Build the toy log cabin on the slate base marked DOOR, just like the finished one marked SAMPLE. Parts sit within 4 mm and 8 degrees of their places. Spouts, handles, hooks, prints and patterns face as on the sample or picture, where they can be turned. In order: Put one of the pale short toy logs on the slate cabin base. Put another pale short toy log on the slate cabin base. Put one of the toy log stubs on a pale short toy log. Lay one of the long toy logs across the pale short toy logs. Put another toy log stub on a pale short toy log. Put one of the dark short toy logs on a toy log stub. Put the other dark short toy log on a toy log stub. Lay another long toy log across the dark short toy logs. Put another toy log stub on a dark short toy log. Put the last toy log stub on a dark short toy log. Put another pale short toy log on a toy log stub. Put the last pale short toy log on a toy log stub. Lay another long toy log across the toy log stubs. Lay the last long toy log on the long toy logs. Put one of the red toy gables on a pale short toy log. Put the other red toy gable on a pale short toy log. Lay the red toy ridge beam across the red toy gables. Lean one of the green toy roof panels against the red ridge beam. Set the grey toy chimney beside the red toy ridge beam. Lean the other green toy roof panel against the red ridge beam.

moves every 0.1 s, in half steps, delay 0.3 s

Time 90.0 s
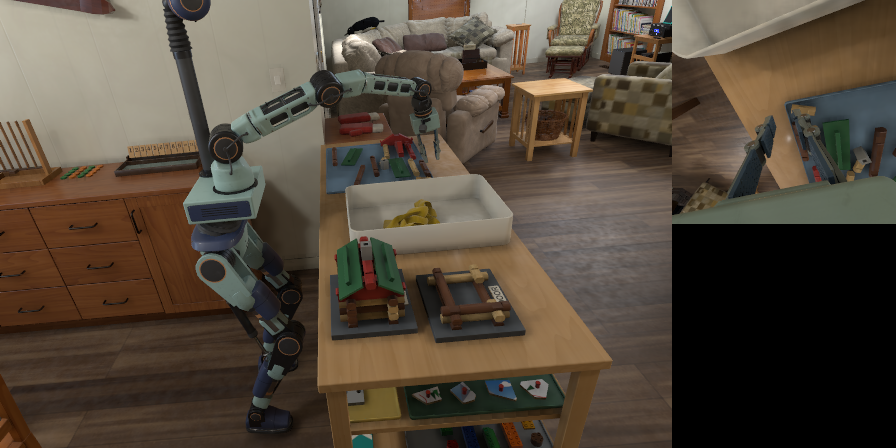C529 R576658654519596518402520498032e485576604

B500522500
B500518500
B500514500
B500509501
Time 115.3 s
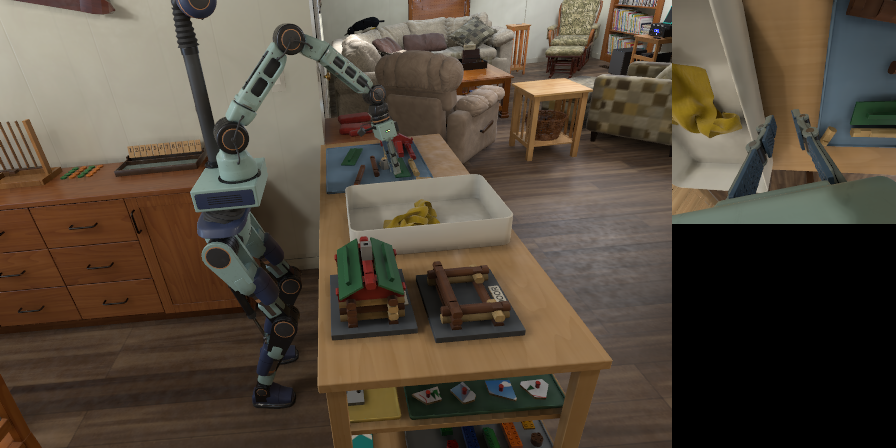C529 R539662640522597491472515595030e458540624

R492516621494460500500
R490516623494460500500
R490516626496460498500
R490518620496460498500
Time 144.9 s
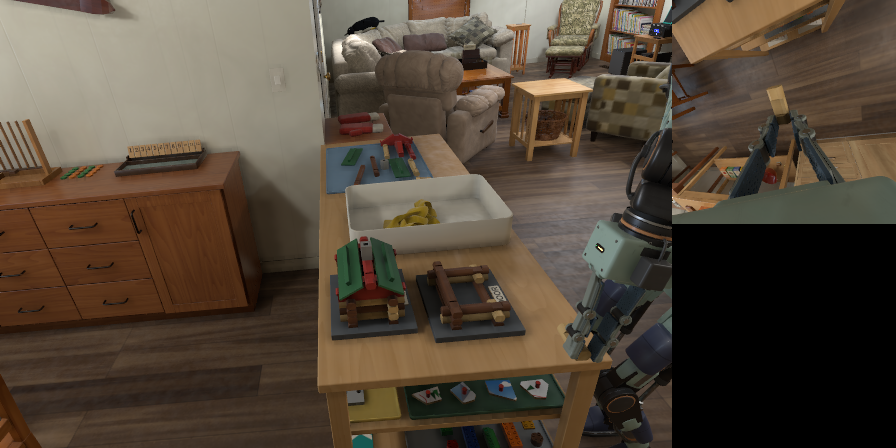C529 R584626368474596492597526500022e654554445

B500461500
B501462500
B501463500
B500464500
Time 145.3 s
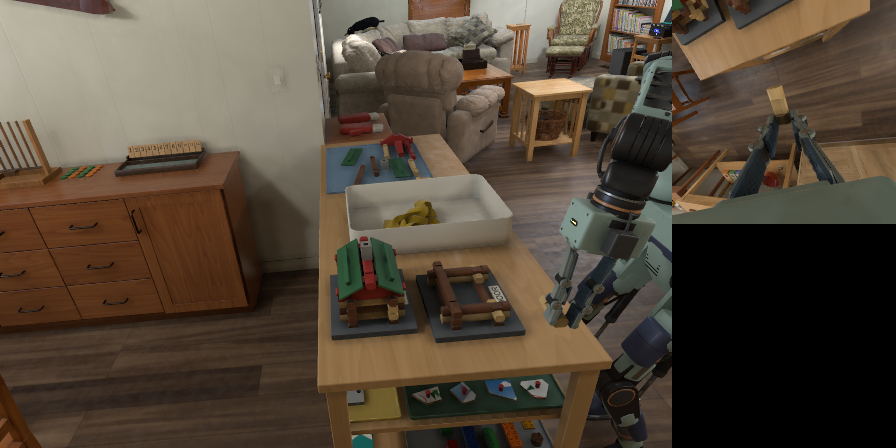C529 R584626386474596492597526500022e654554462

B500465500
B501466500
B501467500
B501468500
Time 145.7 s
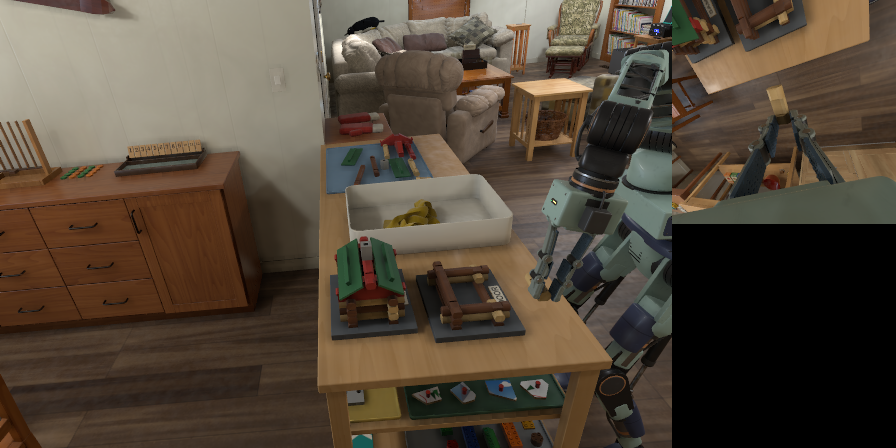C529 R584626402474596492597526500022e654554479

B500470500
B500472500
B500474500
B501475500
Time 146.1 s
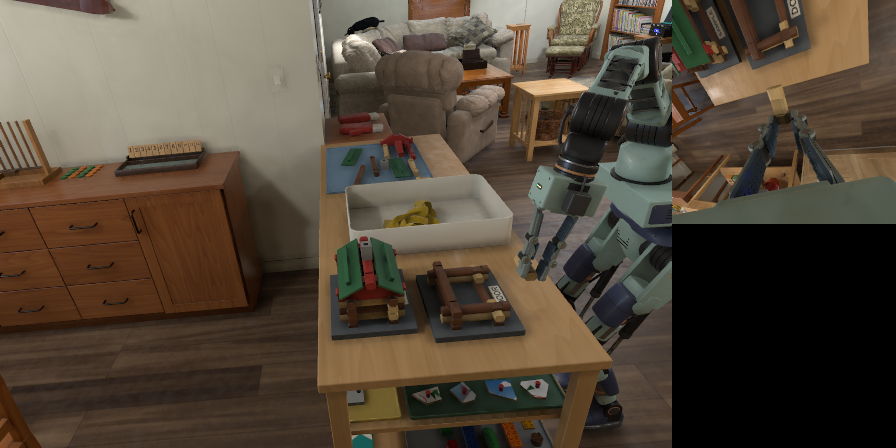C529 R584626417474596492597526500022e654554493

B501477500
B500479500
B500481500
B500483500
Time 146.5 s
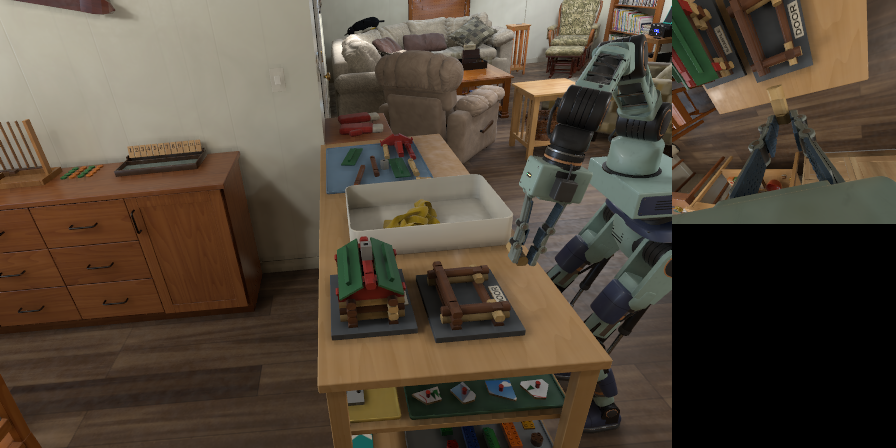C529 R584626428474596492597526500022e654554505

B500485500
B500487500
B501489500
B501492500
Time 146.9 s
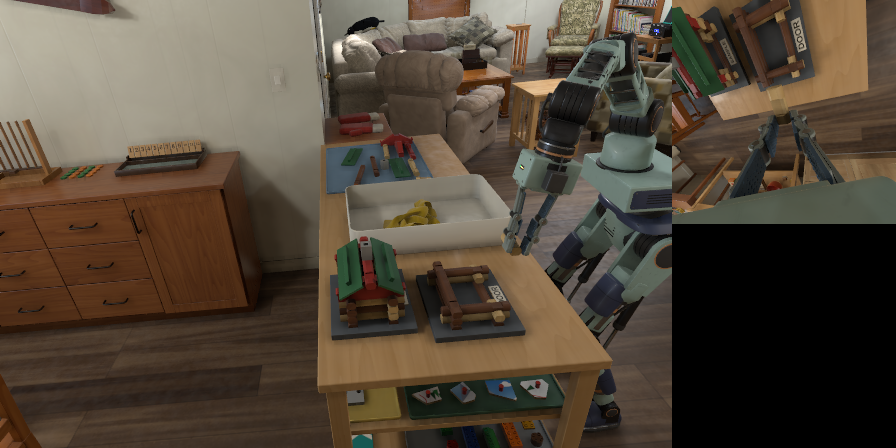C529 R584625437474596492597526500022e654554514

B500494500
hold
hold
hold
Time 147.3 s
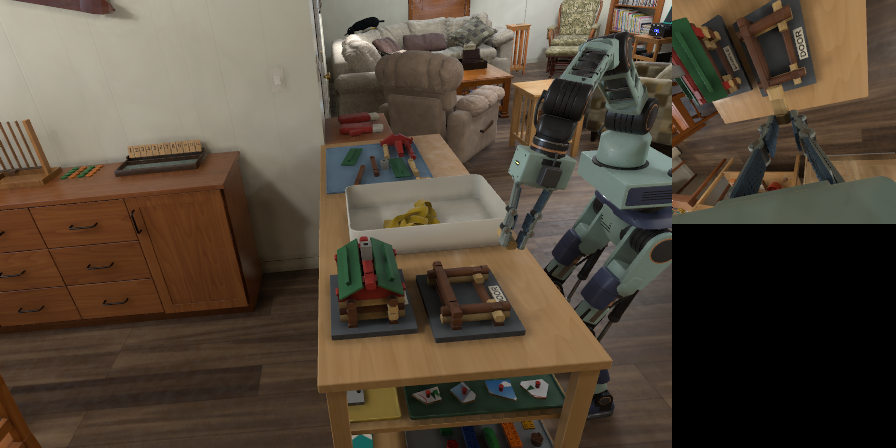C529 R584625442474596492597526500022e654554519

hold
hold
R501518501
R500538503500498500500
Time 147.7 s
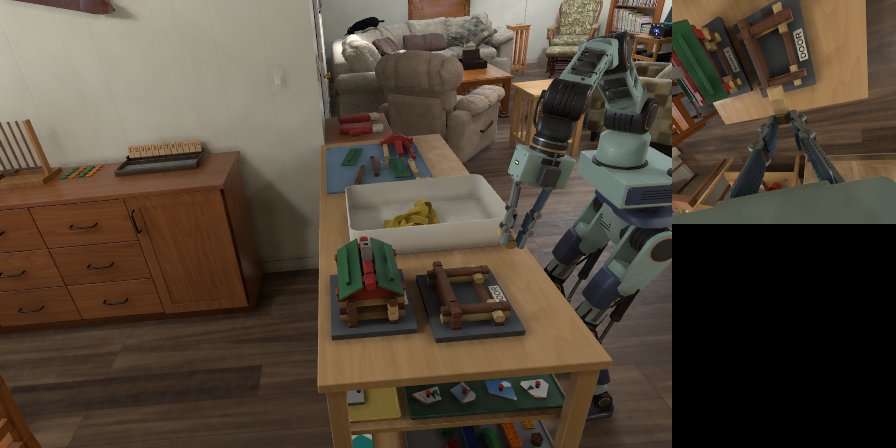C529 R584626442474596492597526500022e654554519

R498560504
R500572506500496500500
R501586507500496500500
R501592507500496500500
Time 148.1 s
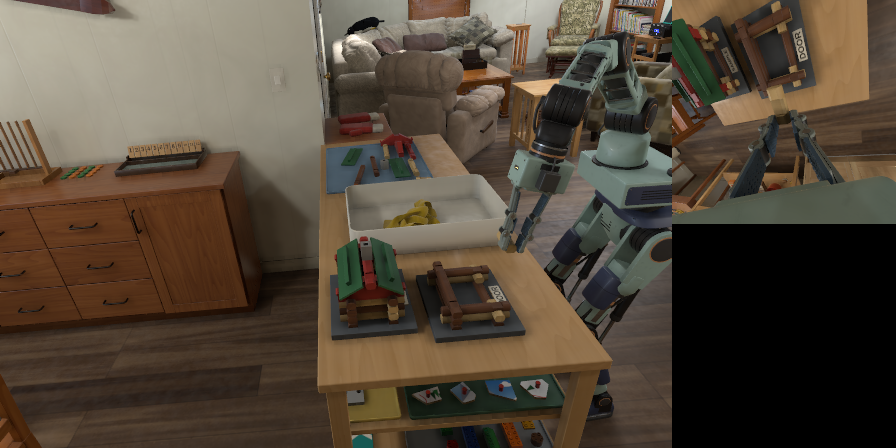C529 R584630443474596492597526500022e653554520

R501592507500496500500
R500586506500496500500
R500570506
R500554503500498500500
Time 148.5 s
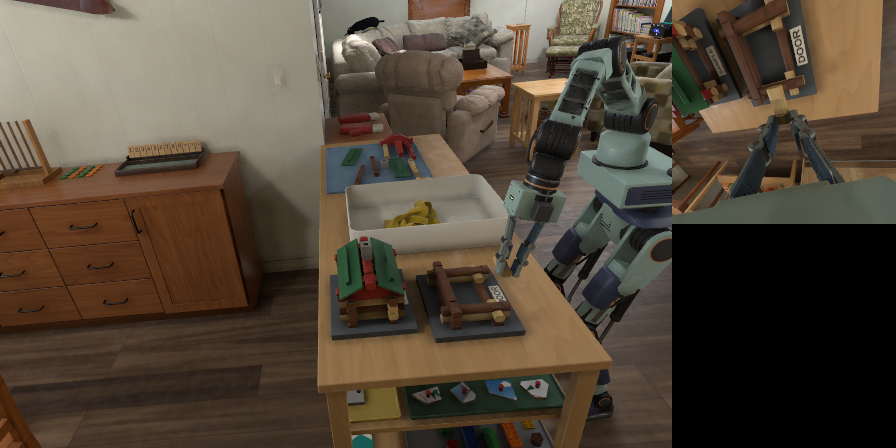C529 R584648444475596491597526503022e651557519

R499534501
R501520501
R501508501
R500502500
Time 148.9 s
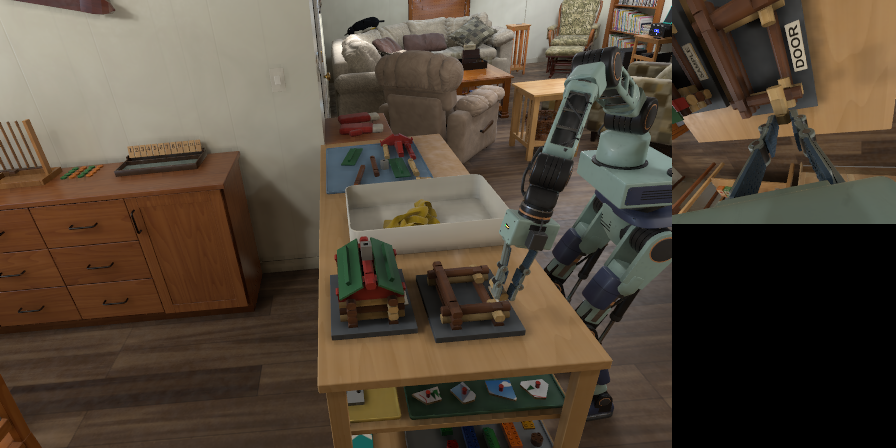C529 R584663445475596491597526505022e649562518

hold
hold
R500510500
R500520500499500499500
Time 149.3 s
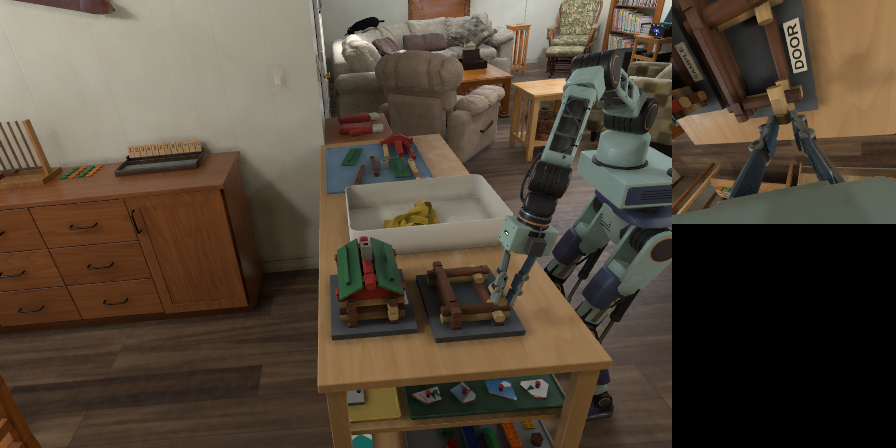C529 R584666445475596491596526505022e648563517

R500526500
R500524500
R500518500
R500512500
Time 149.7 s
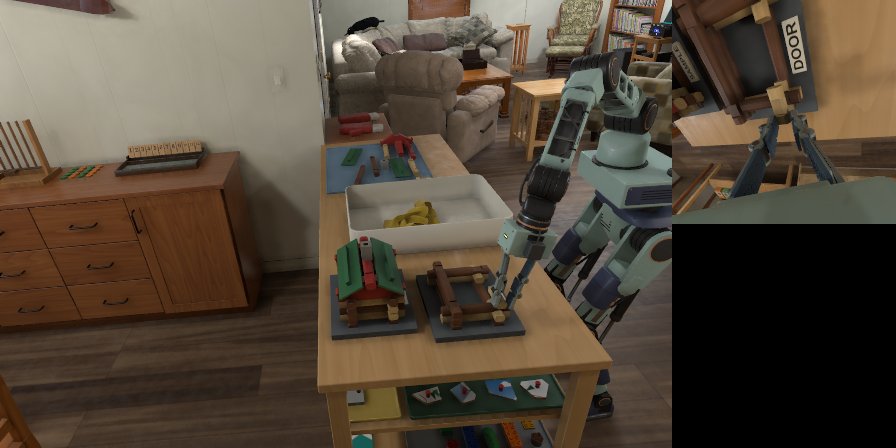C529 R584669445475596490597525505022e648564517

hold
R500502500
hold
hold
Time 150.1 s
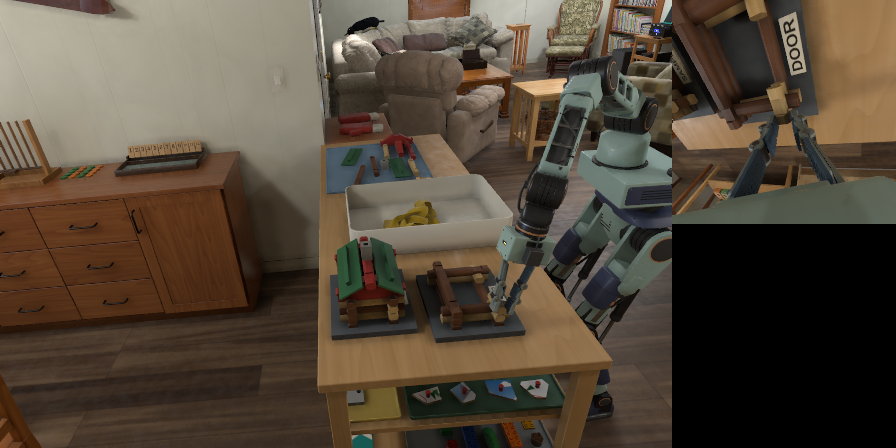C529 R584673445476596490597525505022e647566516

R500500500500500500510
hold
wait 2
R503488503
R508468506
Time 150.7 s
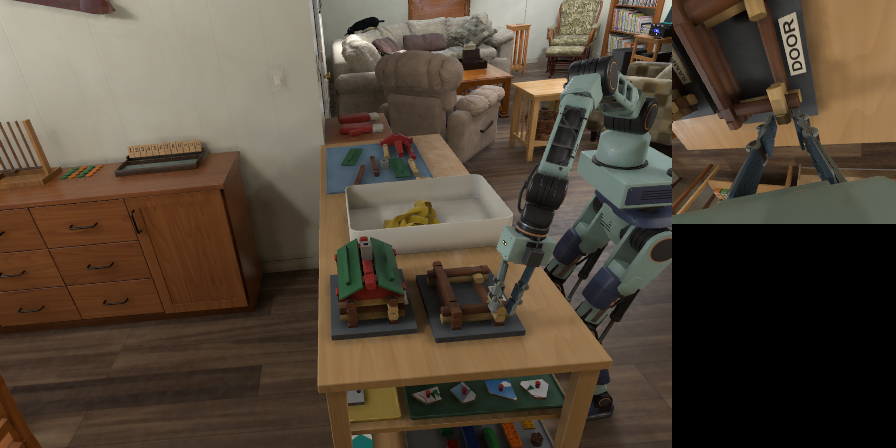C529 R584673445475596490597525505033e647566516

R512452524499506499500
R513450554496514496500
R507458585494522494497
R503470608495528491500
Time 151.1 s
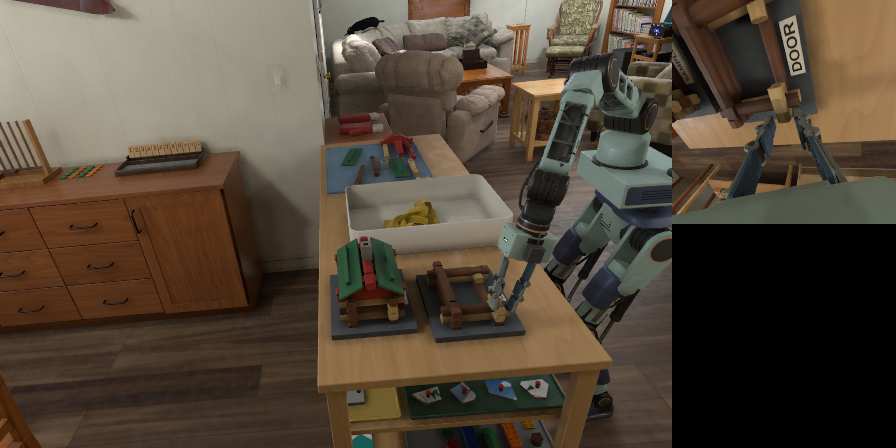C529 R585670446475596490597525505033e648563517

R500484622496530490500
R500490624496530490500
R500494624496532490500
R499496626495532491500
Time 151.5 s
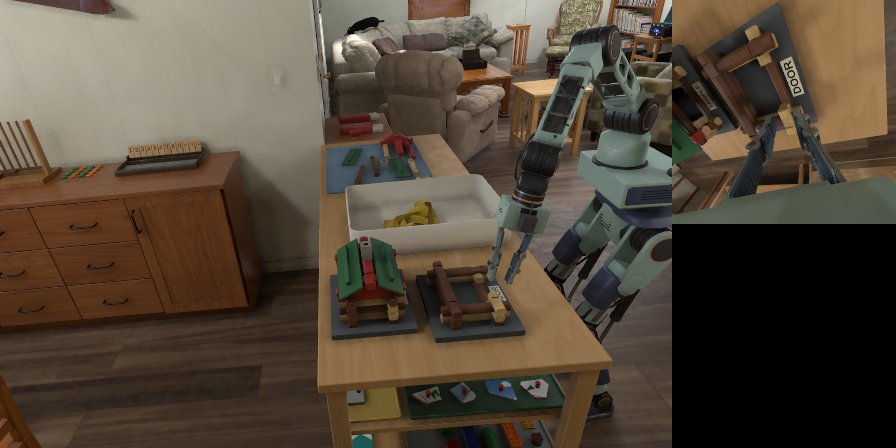C529 R586661463477597490597522489030e651549529

R499498626496532490500
R502496626496530490500
R500496624497530491500
R499498626497532491500
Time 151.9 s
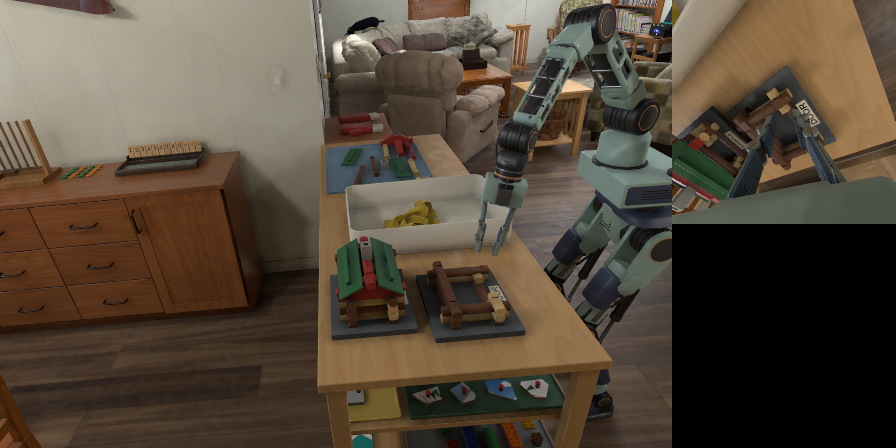C529 R586659490481598491593515466030e653539544

R499498626497532491500
R502498626497530491500
R500498624500530492500
R500500624500532492500
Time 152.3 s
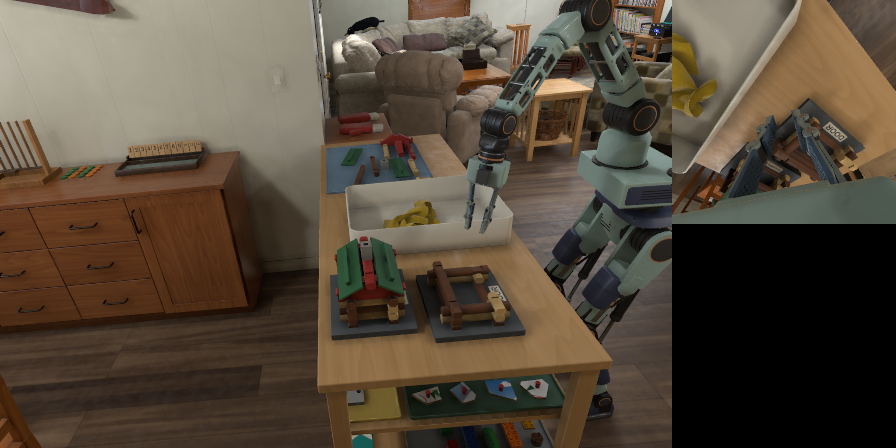C529 R586658518485599491583507445030e655534557

R499500623499532493500
R502500626499530493500
R502500626500530492500
R500500624500532492500
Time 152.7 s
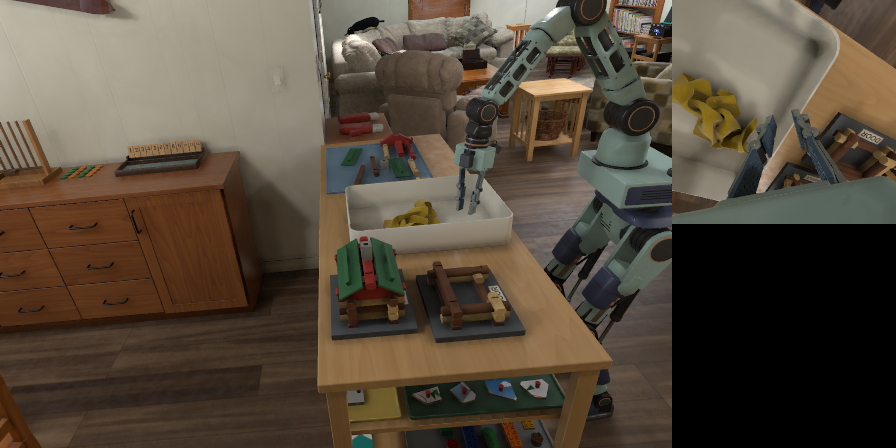C529 R585658545490599493568502427030e657532568

R500500624500532492500
R500500624499530493500
R500500624500530494500
R502500626502532493500
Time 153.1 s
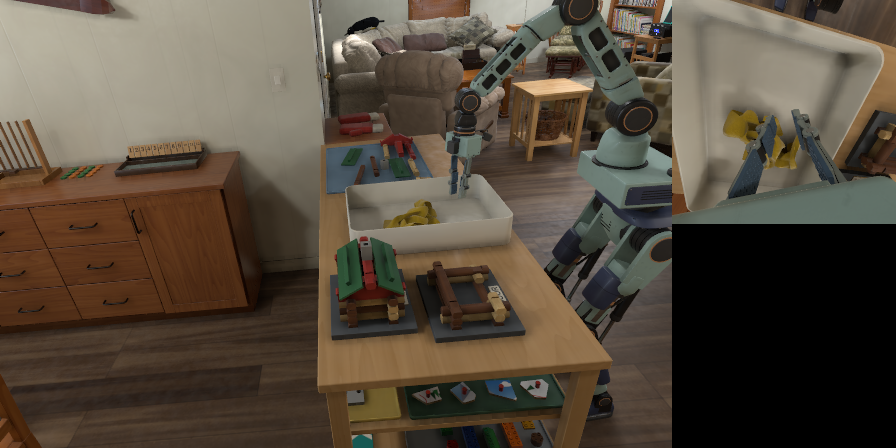C529 R585658573494600494548497413030e657532578

R500498624502532493500
R499500623502532493500
R500508624503532494500
R502518623504532493500
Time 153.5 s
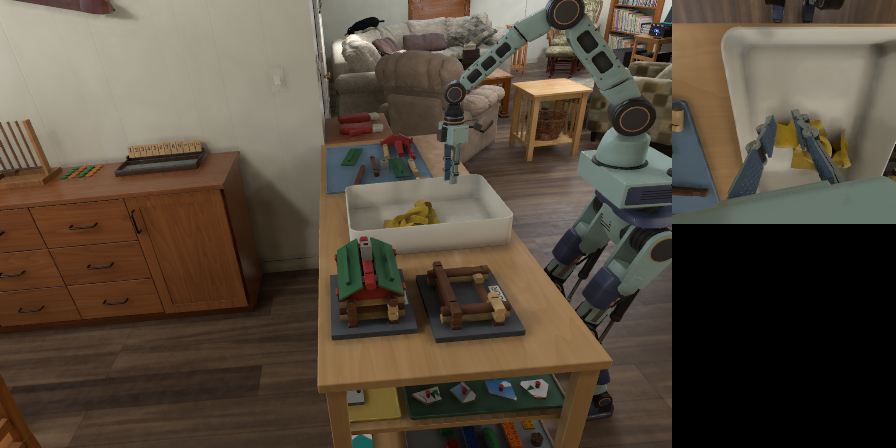C529 R585658600498600494526495404030e655536587

R502530617503530494500
R501546613503530494500
R501554608503530494500
R499556600504530493500
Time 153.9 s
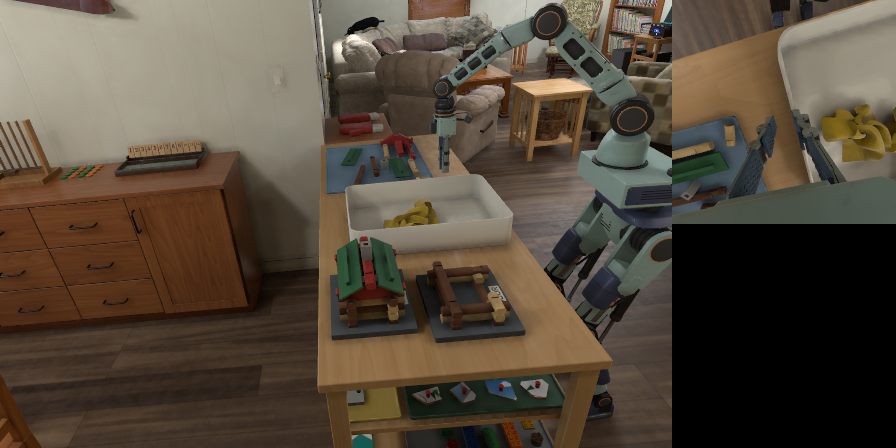C529 R584659627502600495502495400030e649543597

R500550589504526496500
R500542569504520499500
R500532547504514499500
R498520527503510497500
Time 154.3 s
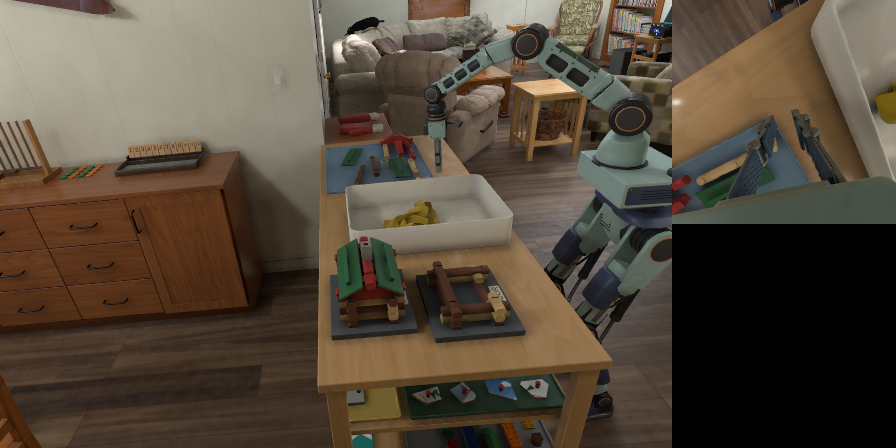C529 R584670651506600495479497402030e642558609

R500510514
R500504506501502501500
hold
hold
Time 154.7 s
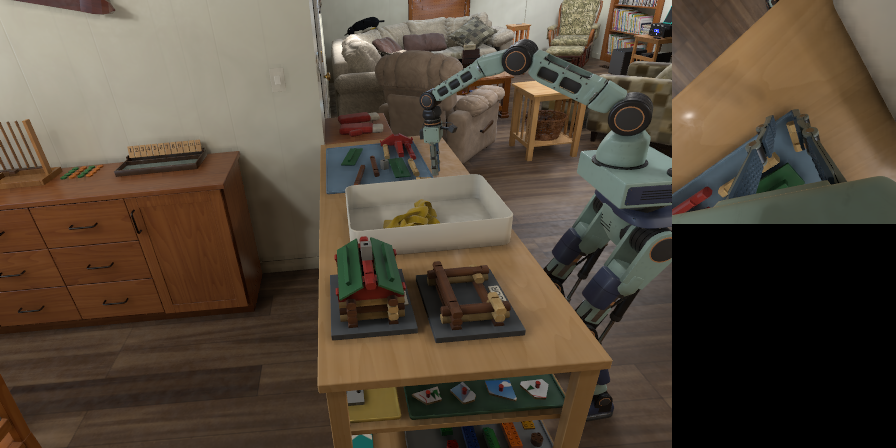C529 R584677662508600496467499406030e639569615

hold
hold
B501500500
B507495504
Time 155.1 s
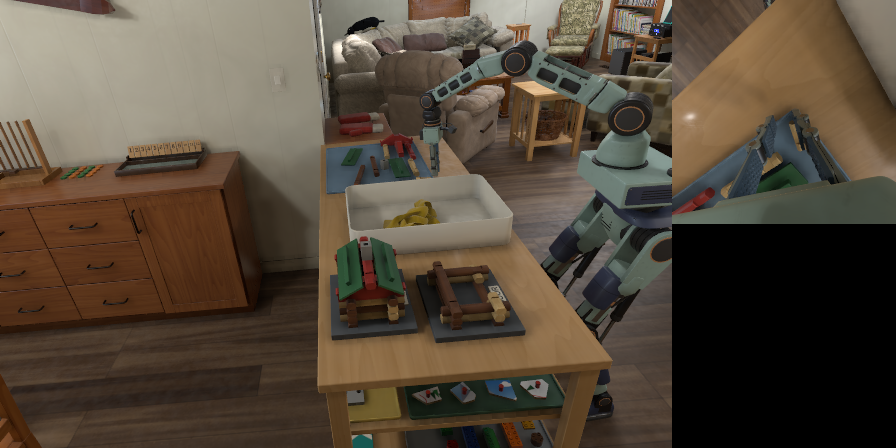C529 R584678663508600497466499406030e639569615

R500500500 B518487511
B528480516
B532478518
B527481515
B516489510
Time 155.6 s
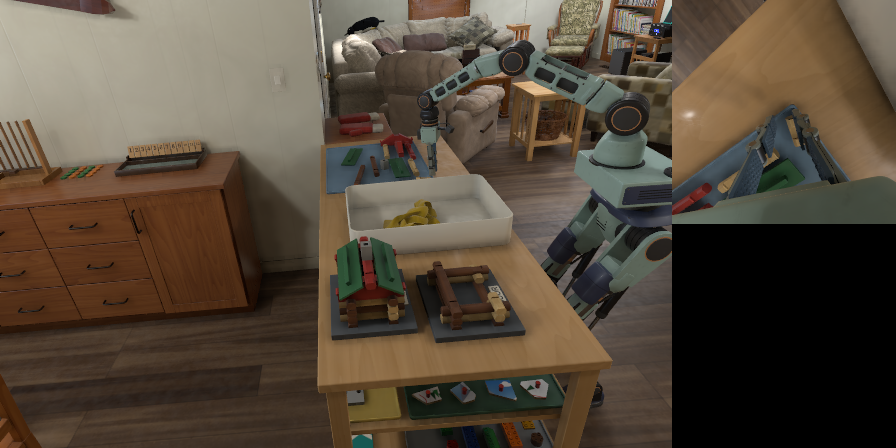C529 R579677663507600497468500405030e635569616

hold
hold
hold
hold
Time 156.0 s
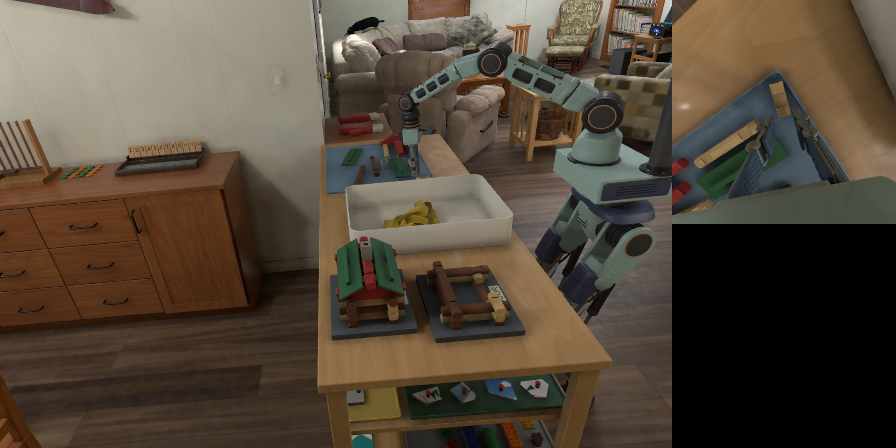C529 R563678665508600497472500404030e621569621

hold
hold
R504514499
R507528499499500499500
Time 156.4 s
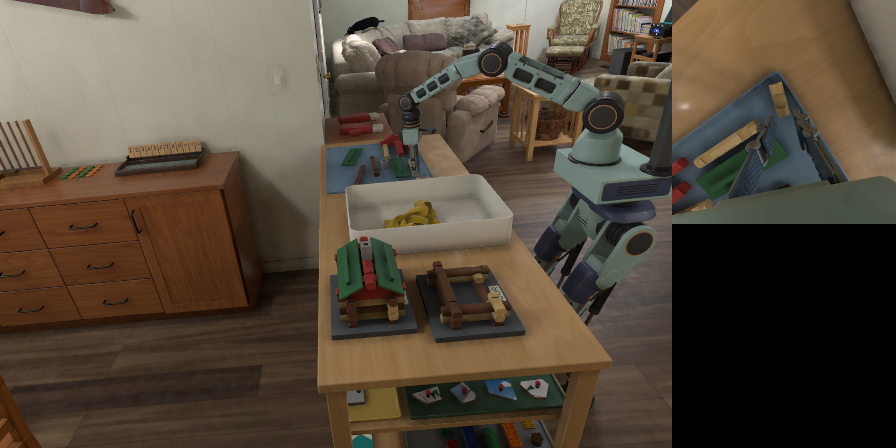C529 R564678665508600497472500404030e622569620

R506532500
R503524500
R501514499
R501506499
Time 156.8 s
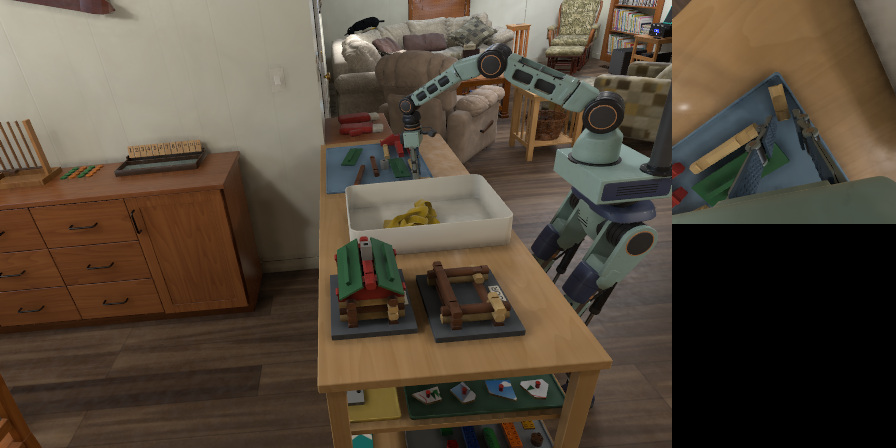C529 R565682665508600497472499404030e622570621

hold
hold
R500500500500500500470
R500502500
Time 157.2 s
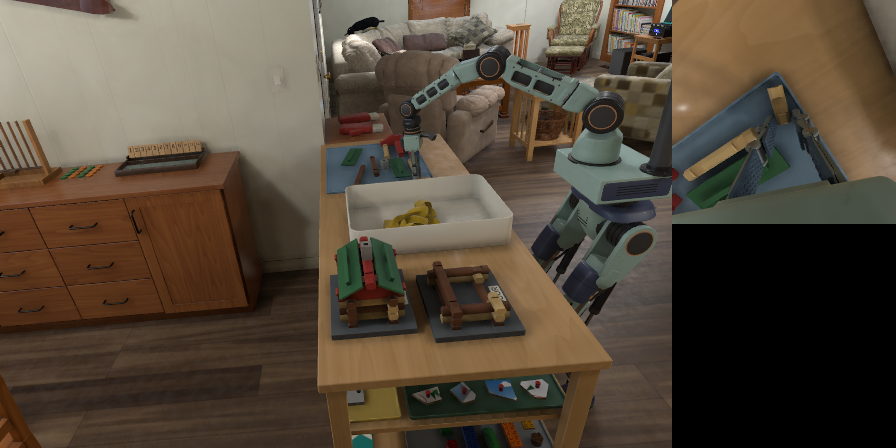C529 R565684665508600497472499404030e621572621

hold
hold
hold
hold
hold
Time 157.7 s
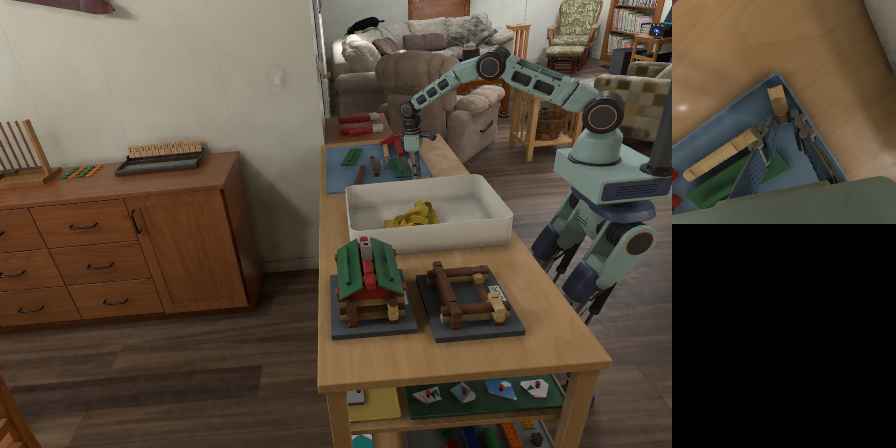C529 R565685665508600497472499404023e621572622

hold
R500480494500502500500
R500458483500506500500
R502438459501512501500
R506432434500518500500
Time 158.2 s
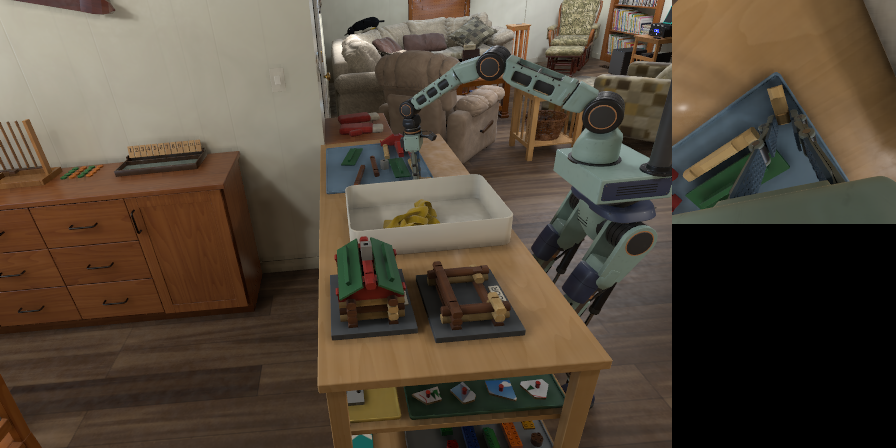C529 R565684664508600496472499404022e621572622

R506428417501522499500
R506428405500522497500
R506428400499522499500
R506430400500524500500
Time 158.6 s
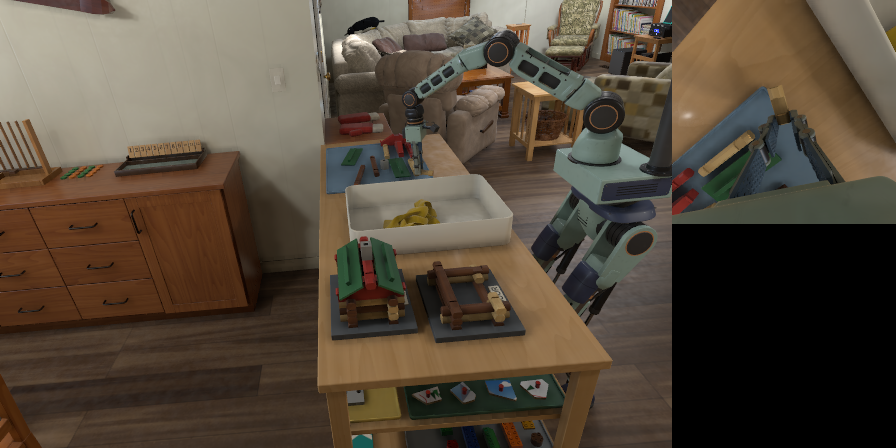C529 R566671654507600497462500408022e624560615

R508442393500524500500
R508460387499524499500
R508478381499524499500
R508492379499524499500
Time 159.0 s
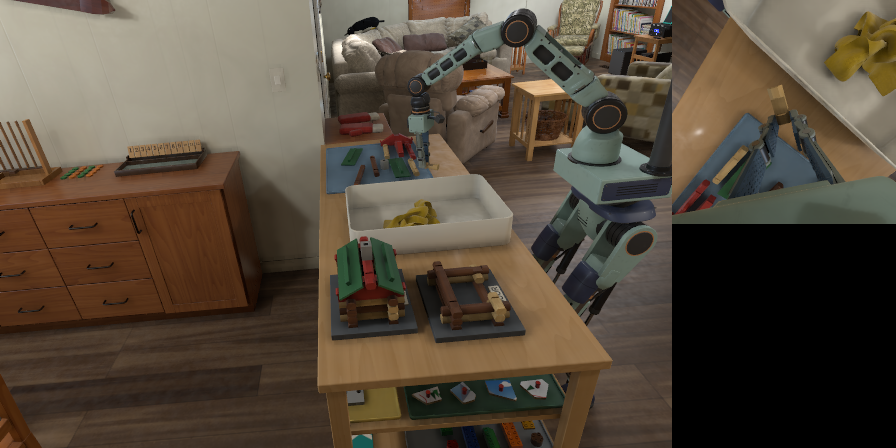C529 R568656632506600497446500416022e631545600

R508498376499524499500
R508498376499524499500
R508498376499524501500
R508500379499524501500
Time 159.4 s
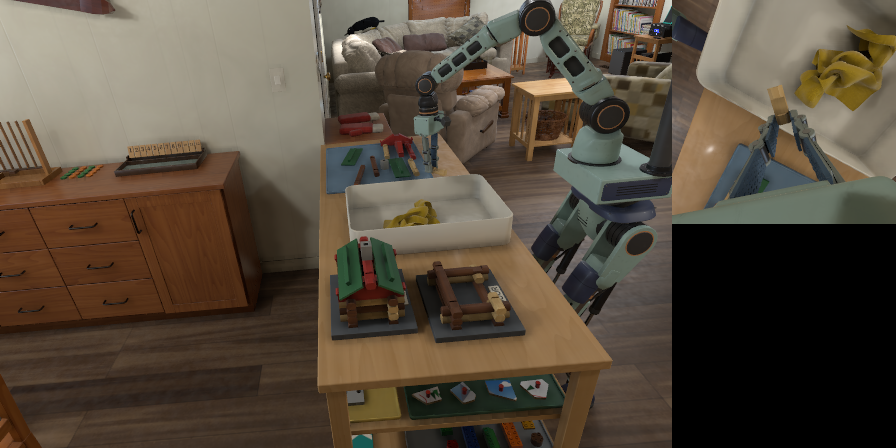C529 R570651606506600495431500427022e637536587

R507500377500524500500
R508500376499524499500
R510500377497524500500
R510500377499524501500
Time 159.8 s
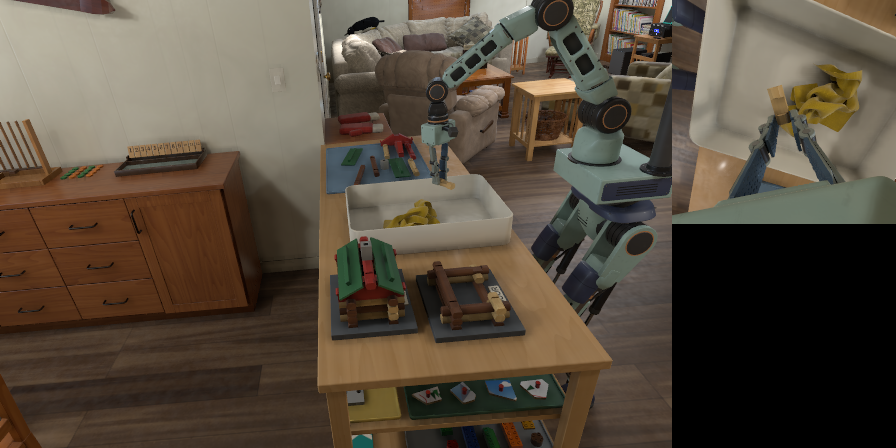C529 R573651579504600494419500441022e642532575

R508502376500524500500
R508506376499524499500
R508512379497524500500
R508518379497524500500
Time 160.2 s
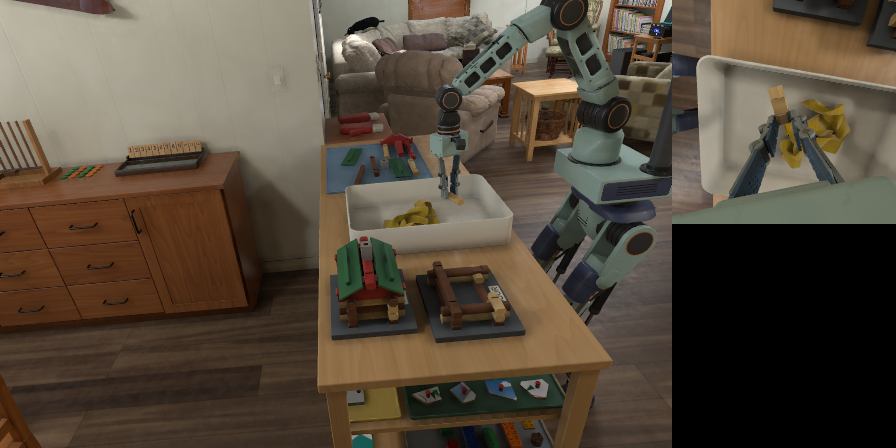C529 R575651552503600494410500456022e645532565

R507522377499522501500
R508524379499522501500
R509522386497524500500
R508522395497522500500
